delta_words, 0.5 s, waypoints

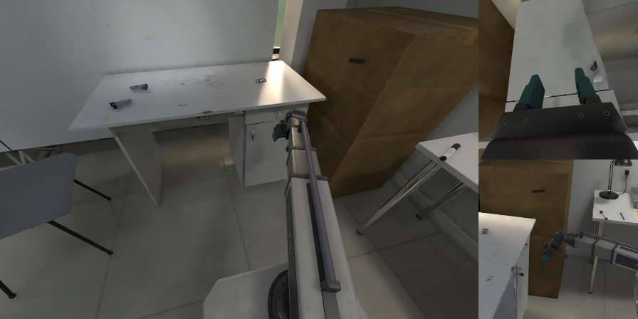R 206 573 725, -12 87 47, -97 -1 -23, 55. Camera 1206, 0 71 70, 100 0 0

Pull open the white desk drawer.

R right 19 up 40 away 80 tipaway 19 tipleft 4 close 1
